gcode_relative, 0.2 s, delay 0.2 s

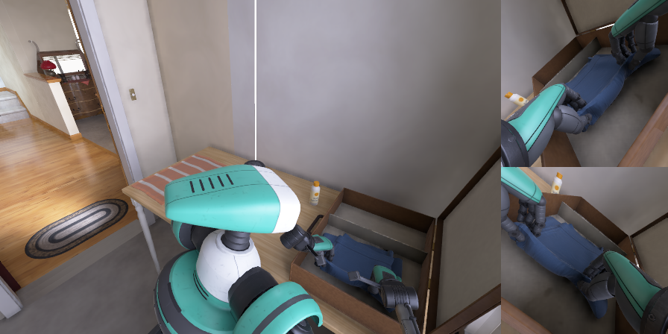R 500 -205 49, 10 16 -98, 86 48 17, 2, tips 17 42 123, 16 61 126, 4 58 125, -12 55 120, -27 54 110. L 447 -54 49, 16 -11 -98, -98 6 -16, 3, tips 17 -41 123, 19 -61 126, 3 -57 125, -12 -52 121, -27 -54 109. Base. Camera -83 -392 785, 47 73 -50, 84 -55 -1

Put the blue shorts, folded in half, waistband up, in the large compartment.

T1 G91 G1 X-1.9 Y-0.9 Z-2.9 A0.0 B0.0 C0.0 S0.0
T1 M100 (thumb) 0.0 0.9 -0.5
T2 G91 G1 X-2.0 Y-1.1 Z-2.8 A0.2 B0.2 C0.0 S0.0
